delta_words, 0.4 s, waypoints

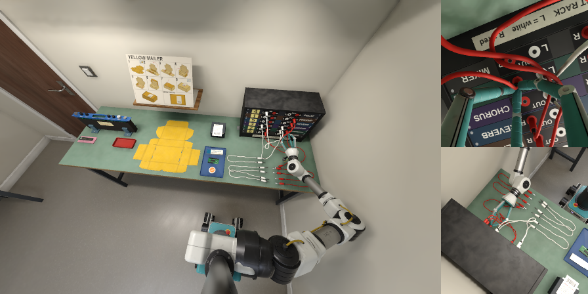R 506 910 640, 13 12 98, -62 -76 18, 1, tips 0 -3 200, 12 5 199, 0 5 199. Base. Camera 1860, 0 86 51, 100 1 0

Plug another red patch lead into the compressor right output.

R left 1 down 1 near 3 tipaway 0 close 1t500500498i493497498m499496497 B500500500
